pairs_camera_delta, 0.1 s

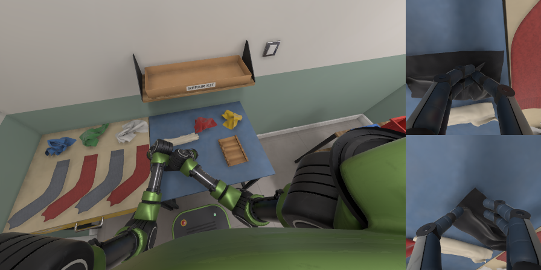R -76 171 874, -8 48 88, -67 63 -40, 36, tips 0 -27 145, 12 26 147, -12 26 147. L -249 170 884, 4 52 85, -99 -10 10, 0, tips 0 6 146, 12 -6 148, -12 -5 147. Base. Camera 1669, 0 -53 -85

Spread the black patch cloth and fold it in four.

R: position x=+0 y=+0 z=+0 grip=+1 thumb thumb_x=+0 thumb_y=+1 thumb_z=+0 index index_x=+0 index_y=+1 index_z=+0 middle middle_x=+0 middle_y=+0 middle_z=+0 | L: position x=+4 y=-18 z=+0 rotation rx=+0.4 ry=+4.3 rz=+5.0 thumb thumb_x=+0 thumb_y=-24 thumb_z=-14 index index_x=+0 index_y=+20 index_z=-10 middle middle_x=+0 middle_y=+19 middle_z=-10 | base forward=+0 left=+0 turn_left=+0.0
